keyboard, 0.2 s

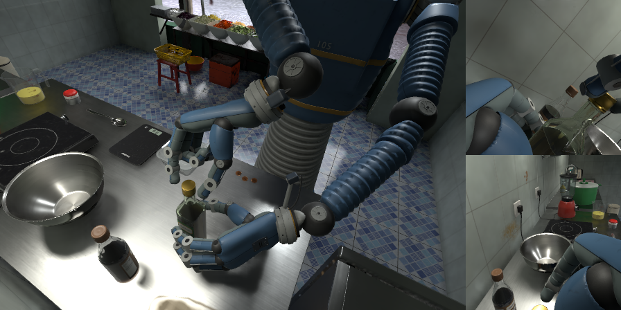R -68 413 325, -25 85 -46, -88 0 48, 29, tips 27 36 198, 27 113 200, 11 70 120, -19 64 107. L -65 564 314, -79 34 50, 54 0 84, 78, tips 27 -24 198, 37 -127 200, 7 -128 199, -22 -127 194. Camera 708, 5 71 71, 100 -7 0

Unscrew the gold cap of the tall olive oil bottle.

L> x14 thumb 1 -13 -2 index 0 7 0 middle 0 2 0
